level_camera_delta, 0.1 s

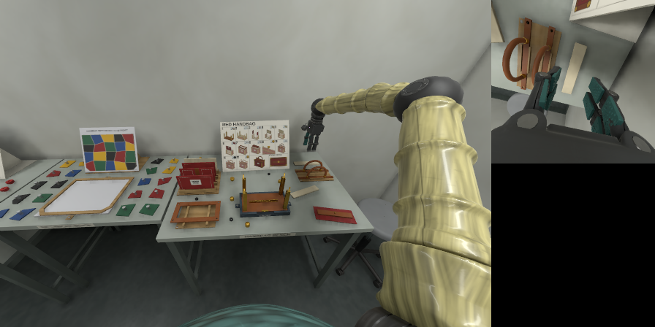R 390 503 867, 0 100 0, -5 0 100, 52. Base. Camera 648, 0 60 80, 100 0 0

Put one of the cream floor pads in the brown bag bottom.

R500552500501500500500 B500500500
